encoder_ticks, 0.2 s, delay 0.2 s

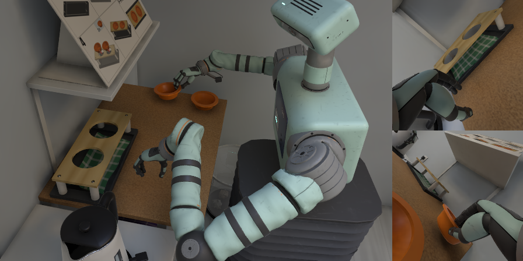R joints -16 55 18 96 140 -48 -64, 415 -464 872, 51 30 -81, 70 41 59, 0, tips 13 34 103, 15 45 105, 3 43 105. L joints 56 37 -50 126 74 -125 113, 443 65 923, 0 0 -100, -99 12 0, 40, tips 12 -13 105, 18 -66 106, 3 -66 106. Torso joints 237. Base. Camera 331 772 1692, 0 -77 -64, -100 -6 7
1869,2679,2252,3138,3645,1502,1316,0,13,34,103,15,45,105,3,43,105,2685,2470,1482,3476,2892,626,3332,40,12,-13,105,18,-66,106,3,-66,106,237,0,0,2048

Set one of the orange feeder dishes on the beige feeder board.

1919,2779,2173,3246,3579,1618,1418,0,16,57,92,16,26,96,5,34,100,2685,2470,1482,3476,2892,627,3331,41,13,-12,105,18,-66,106,3,-66,106,237,0,0,2048
